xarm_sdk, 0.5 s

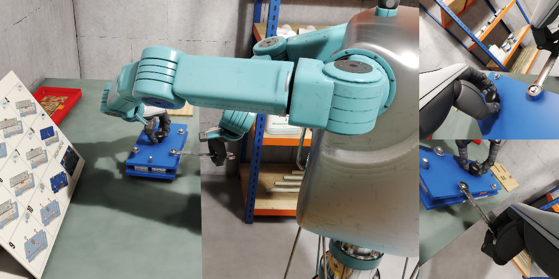R 388 13 39, -1 0 -100, 71 -71 0, 0, tips 17 42 105, 19 52 109, 7 44 66. L 565 26 73, 1 -26 -97, -5 96 -26, 20, tips 15 -30 124, 26 -65 125, 7 -66 125. Base. Camera -35 854 635, 41 -77 -49, -87 -49 5
right.set_servo_cartesian([388.0, 13.0, 39.3, -179.8, 0.2, 45.2])
right.set_gripper_position(0)
right.move_thumb(17.3, 41.8, 105.4)
right.move_index(18.8, 52.4, 108.9)
right.move_middle(6.5, 43.8, 66.4)
left.set_servo_cartesian([565.1, 25.5, 72.8, -165.0, 0.0, -177.0])
left.set_gripper_position(178)
left.move_thumb(15.3, -30.1, 123.6)
left.move_index(26.3, -64.9, 125.3)
left.move_middle(6.8, -65.6, 124.9)
base.move(0.0, 0.0, 0.0)

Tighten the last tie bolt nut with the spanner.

right.set_servo_cartesian([399.1, -1.1, 38.7, -180.0, 0.1, 52.7])
right.set_gripper_position(2)
right.move_thumb(18.3, 48.5, 102.6)
right.move_index(20.9, 44.0, 103.9)
right.move_middle(6.6, 43.7, 65.6)
left.set_servo_cartesian([563.4, 25.3, 69.8, -164.8, -0.1, -176.9])
left.set_gripper_position(47)
left.move_thumb(20.1, -68.0, 105.8)
left.move_index(20.9, -43.2, 116.9)
left.move_middle(5.7, -47.4, 116.9)
base.move(0.1, -0.1, 0.0)
